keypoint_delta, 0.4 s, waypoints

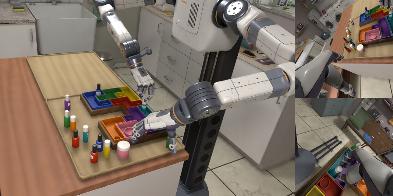R 60 611 1082, 1 100 2, 70 1 -72, 22, tips 16 27 125, 24 65 126, 6 63 126, -10 42 56, -22 42 51. L 87 517 645, 0 100 0, 89 0 -47, 96, tips 15 12 123, 21 -106 124, 4 -106 125, -13 -107 122, -28 -104 102. Base. Camera 715, 6 49 87, 99 -12 0

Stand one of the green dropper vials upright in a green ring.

R363475440516500511485499483t499501500i500502500m500502500r500499507l500498506 L500500500
